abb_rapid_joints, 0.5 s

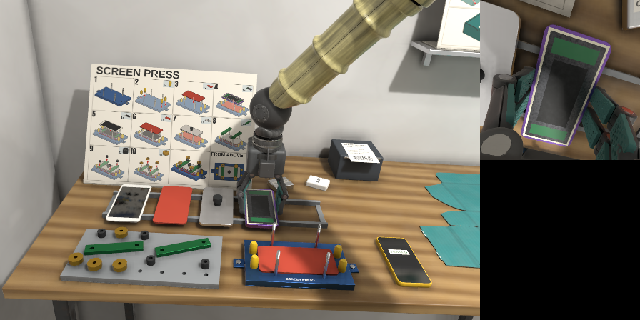R joints 126 14 17 93 -35 -40 55, 806 -206 28, -1 0 -100, -48 -88 0, 73. Torso joints 644. Base. Camera 172 249 533, 76 -47 -46, -49 -87 7
MoveAbsJ [125.7,14.0,16.6,93.1,-34.6,-40.0,55.4], vmax, fine, tool0;
g_MoveTo 72.7;
Set_torso [643.8];
Set_base [0.0,0.0,0.0];

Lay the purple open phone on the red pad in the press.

MoveAbsJ [129.9,15.7,17.9,96.1,-36.1,-42.5,49.2], vmax, fine, tool0;
g_MoveTo 64.5;
